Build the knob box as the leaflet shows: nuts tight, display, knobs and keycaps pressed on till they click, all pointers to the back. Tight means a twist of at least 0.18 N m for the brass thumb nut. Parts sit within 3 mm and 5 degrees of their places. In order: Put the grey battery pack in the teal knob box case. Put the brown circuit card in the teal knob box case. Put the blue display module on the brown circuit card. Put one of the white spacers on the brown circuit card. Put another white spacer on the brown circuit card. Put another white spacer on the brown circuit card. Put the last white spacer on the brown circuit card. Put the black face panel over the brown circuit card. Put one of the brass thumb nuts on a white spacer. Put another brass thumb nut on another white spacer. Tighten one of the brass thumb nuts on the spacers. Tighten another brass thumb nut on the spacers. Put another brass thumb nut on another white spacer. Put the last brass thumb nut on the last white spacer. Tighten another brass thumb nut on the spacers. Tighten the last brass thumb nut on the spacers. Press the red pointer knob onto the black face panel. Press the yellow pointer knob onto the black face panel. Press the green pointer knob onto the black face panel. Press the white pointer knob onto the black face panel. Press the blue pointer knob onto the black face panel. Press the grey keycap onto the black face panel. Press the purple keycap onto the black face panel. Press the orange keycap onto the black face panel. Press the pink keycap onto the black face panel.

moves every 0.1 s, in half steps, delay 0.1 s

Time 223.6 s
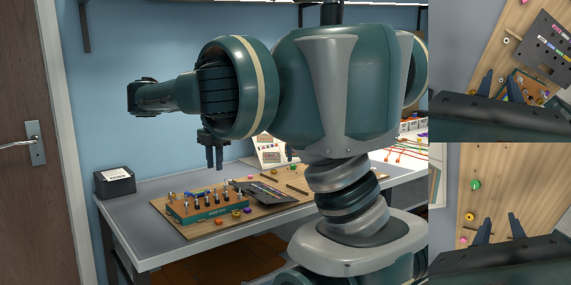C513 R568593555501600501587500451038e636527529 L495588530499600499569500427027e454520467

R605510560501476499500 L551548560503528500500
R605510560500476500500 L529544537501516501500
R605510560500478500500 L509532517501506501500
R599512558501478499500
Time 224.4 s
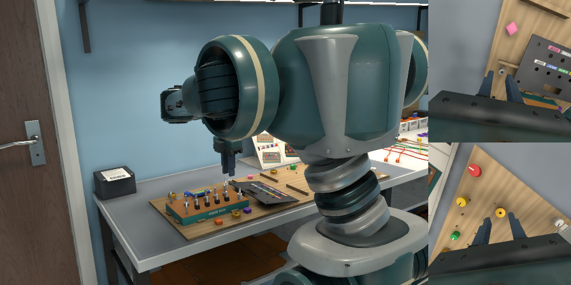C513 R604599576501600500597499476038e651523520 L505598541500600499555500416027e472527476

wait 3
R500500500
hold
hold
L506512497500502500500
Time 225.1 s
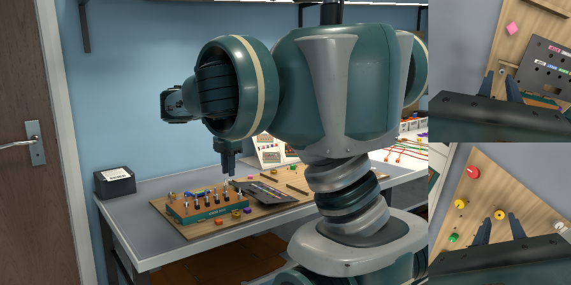C513 R605599576501600501597499476038e650524520 L504598541500600499555500416027e472527476

L508526494
L507536495
L503534500
L503524500
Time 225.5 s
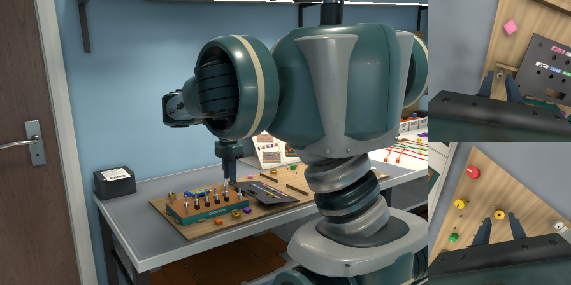C513 R605600576501600501597499476038e650524520 L505604540500600499554500416027e473529476

hold
L500502500
L500500500500500500473
hold
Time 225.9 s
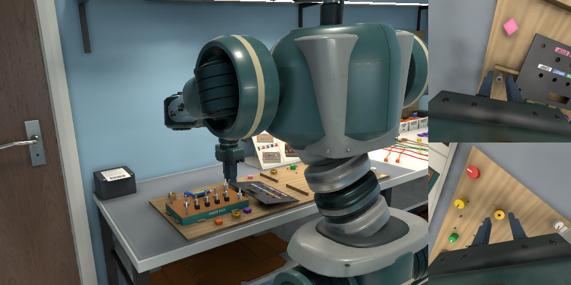C513 R605599576501600501597499476038e650524520 L506606540500600499554500416027e474531476

hold
hold
hold
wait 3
L500486500
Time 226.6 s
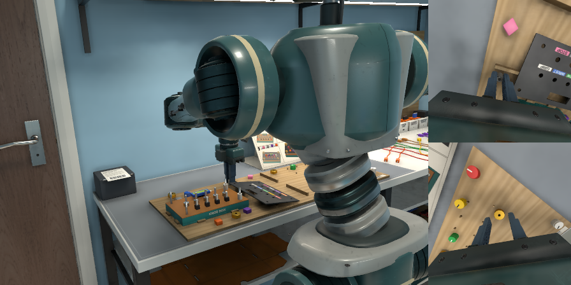C513 R605600576501600501597499476038e650524520 L506606540500600499554500416013e474531476

L499470499
L495458493e480470501
L492454482
L478450456
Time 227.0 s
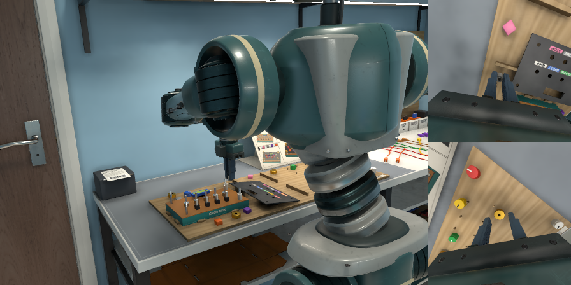C513 R605600576501600501597499476038e650524520 L505601540499600500554500416013e472528476

L465450428
L456452409497500500500
L454462402
L451476399
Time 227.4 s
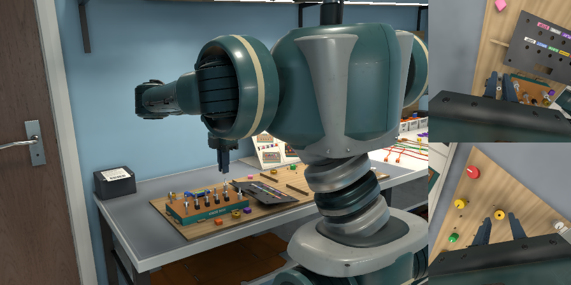C513 R605599576501600501597499476038e650524520 L499590527499600500554501416013e456521468

L448486396e420482422
L448490393497500497500
L448492391
L448494393
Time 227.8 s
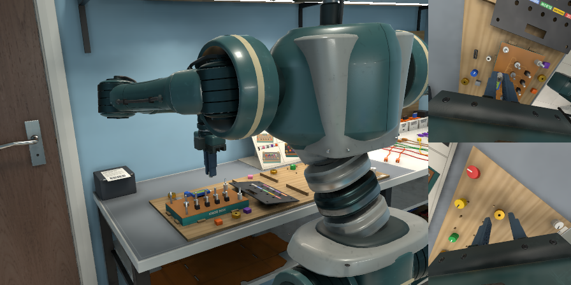C513 R605600576501600500597499476038e650524520 L489586505499600500554501416013e439518451

L448494393
L448494393497502500500
L453496403
L465502428
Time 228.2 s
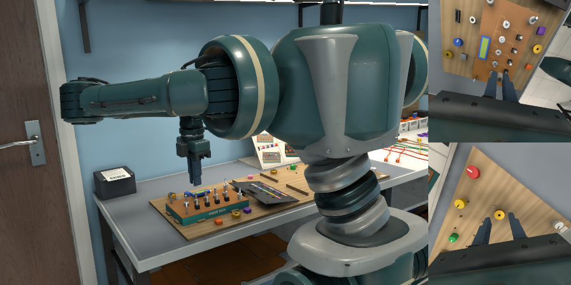C513 R605600576501600501597499476038e650524520 L478584483500600500554500416013e428516430

L478510456e489494452
L491508481
L497504494
hold
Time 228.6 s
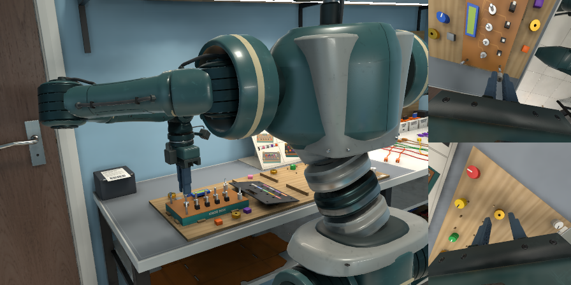C513 R605599576501600501597499476038e650523520 L473585472500600499553499415013e425515418

hold
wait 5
L501516501501500499500
L501530501
L501530501
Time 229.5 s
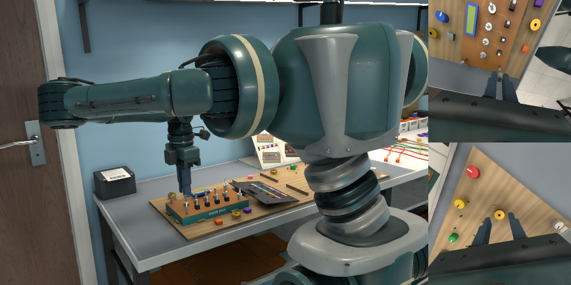C513 R605599576501600501597499476038e650523520 L474586472500600499553499415013e425516418

L500518500
L500512500
L500512500
L500510500
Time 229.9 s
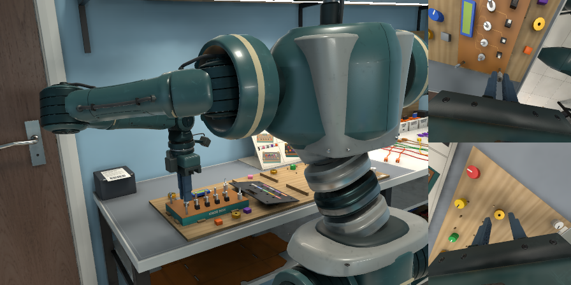C513 R605599576501600501597499476038e650523520 L474590472500600499553499415013e425518418

hold
hold
L500510500
L500518500
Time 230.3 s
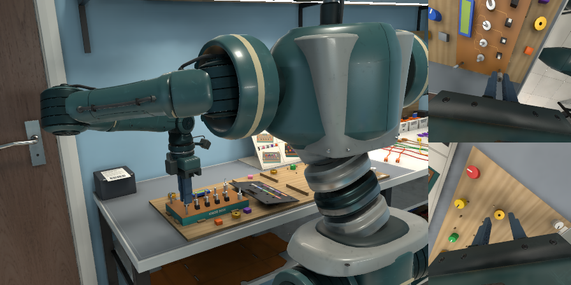C513 R605599576501600501597499476038e650524520 L474592472500600499553499415013e425518418

L501518499
L501512499
hold
L500512500
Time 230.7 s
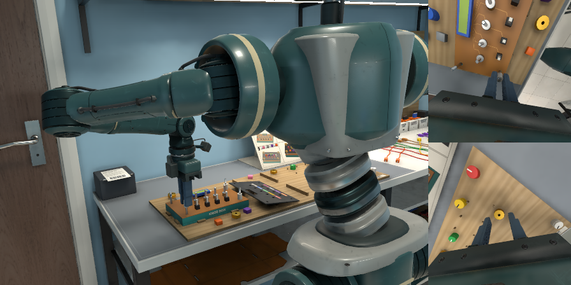C513 R605599576501600501597499476038e650523520 L474594472500600500553500415013e425519419

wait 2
L501502499
L501494499
hold
L500498500
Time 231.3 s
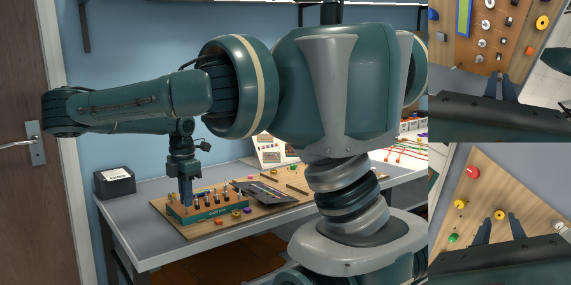C513 R605600576501600500597499476038e650524520 L474593472500600499553499415012e425519419

L500506500
L500512500
hold
L500508500
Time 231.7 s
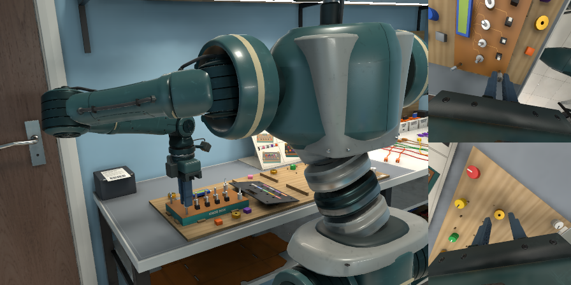C513 R605599576501600501597499476038e650523520 L474594472500600499553499415012e425520419

hold
hold
L500516500
L500530500
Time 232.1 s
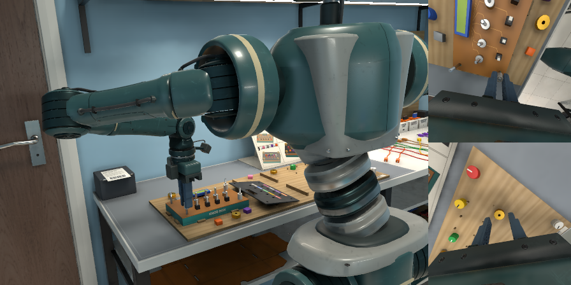C513 R605599576501600501597499476038e650524520 L474595472500600499553499415012e425520419

L500526500
L500514500
hold
L500506500
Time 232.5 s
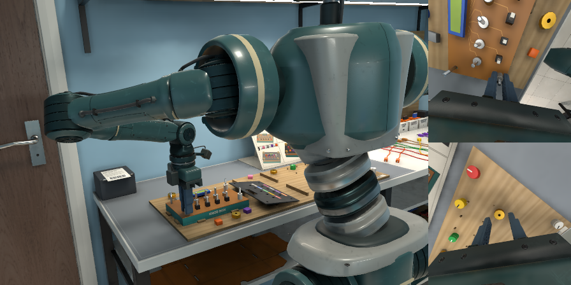C513 R605599576501600501597499476038e650523520 L474599472500600499553499415012e426522419

hold
hold
L500506500500500500514
L500506500500500500508
hold
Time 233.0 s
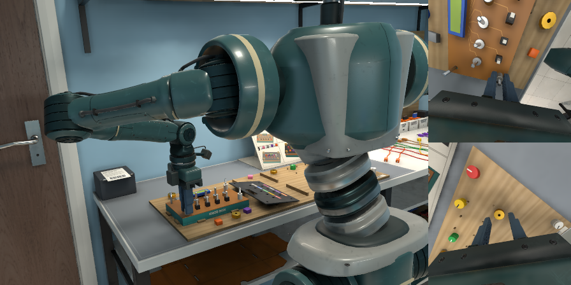C513 R605600576501600501597499476038e650524520 L474599472500600500553500415019e426522419

hold
L500490500
L500474500
L500460500
